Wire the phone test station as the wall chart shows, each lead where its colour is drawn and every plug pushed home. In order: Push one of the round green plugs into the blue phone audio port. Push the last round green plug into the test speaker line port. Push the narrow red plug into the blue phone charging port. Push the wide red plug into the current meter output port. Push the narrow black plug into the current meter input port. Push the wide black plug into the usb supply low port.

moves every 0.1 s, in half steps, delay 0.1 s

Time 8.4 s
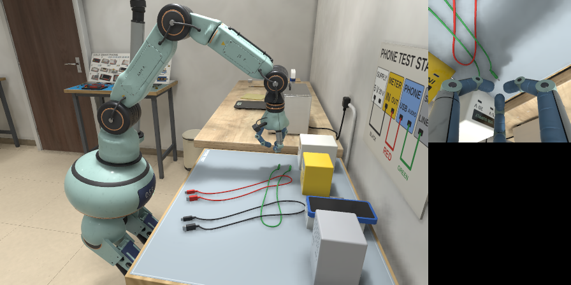C523 R554603480505599515484486598019t500481632i514508631m486508631e476497482

R518546504502494498500
R512538503
R508528499502498498500
R506522499
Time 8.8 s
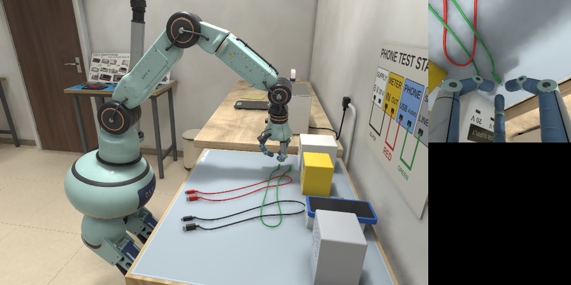C523 R558612481505599516481485597022t500481632i516510632m484509632e482503481

R504520500500500500500
R504512500
hold
hold
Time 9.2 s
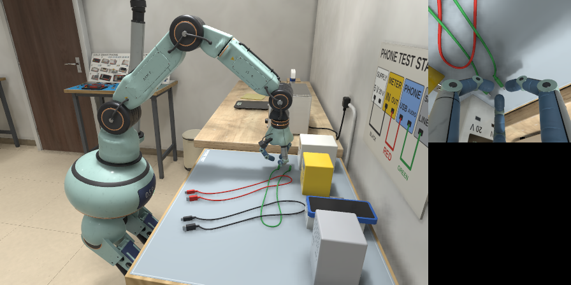C523 R559616481505598516480485597022t500481632i516510632m484509632e484505481

hold
hold
R506512499
R510524499
R508528499
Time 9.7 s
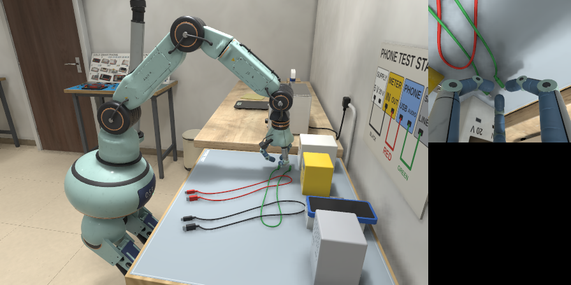C523 R560617480506598516480485597022t500481632i516510632m484509632e485506481

R504526500
R500520500
R500514500
hold
